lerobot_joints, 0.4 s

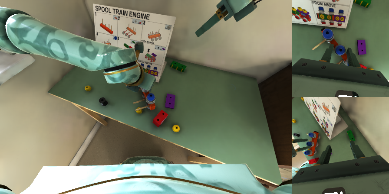R joints 110 52 -67 102 -117 102 -26, 593 -213 274, 35 36 -86, 71 -71 -1, 58. L joints 118 22 -103 127 -142 84 58, 475 0 118, 45 -25 -86, -50 -87 0, 42. Torso joints 171. Base. Camera 214 -1 446, 51 -1 -86, -1 -100 0
{"right_j1.pos": 110.5, "right_j2.pos": 52.5, "right_j3.pos": -67.2, "right_j4.pos": 101.9, "right_j5.pos": -116.7, "right_j6.pos": 101.9, "right_j7.pos": -25.5, "right_grip.pos": 53, "left_j1.pos": 118.1, "left_j2.pos": 22.3, "left_j3.pos": -102.5, "left_j4.pos": 127.4, "left_j5.pos": -142.4, "left_j6.pos": 84.0, "left_j7.pos": 58.3, "left_grip.pos": 38, "t1.pos": 171.3, "forward.pos": 0.0, "left.pos": 0.0, "turn_left.pos": 0.0}

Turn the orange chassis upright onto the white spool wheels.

{"right_j1.pos": 110.4, "right_j2.pos": 52.5, "right_j3.pos": -67.1, "right_j4.pos": 101.9, "right_j5.pos": -116.7, "right_j6.pos": 101.9, "right_j7.pos": -25.5, "right_grip.pos": 53, "left_j1.pos": 116.0, "left_j2.pos": 34.2, "left_j3.pos": -103.3, "left_j4.pos": 135.7, "left_j5.pos": -146.2, "left_j6.pos": 71.8, "left_j7.pos": 48.6, "left_grip.pos": 41, "t1.pos": 171.4, "forward.pos": 0.1, "left.pos": 0.0, "turn_left.pos": 0.0}
